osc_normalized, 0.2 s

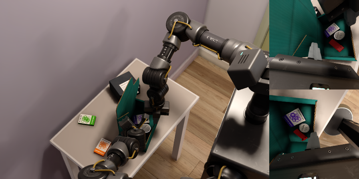R 414 -141 92, -4 11 -99, -93 -38 -1, 0. L 511 -50 151, 49 -60 -64, -72 13 -68, 0. Base. Camera 125 661 1558, 25 -51 -82, -90 -43 -1

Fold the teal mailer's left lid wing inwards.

[0.000, 0.000, 0.000, 0.000, 0.000, 0.000, 1.00, 0.078, -0.024, 0.002, -0.005, -0.001, 0.013, 1.00, 0.000, 0.000, 0.000]
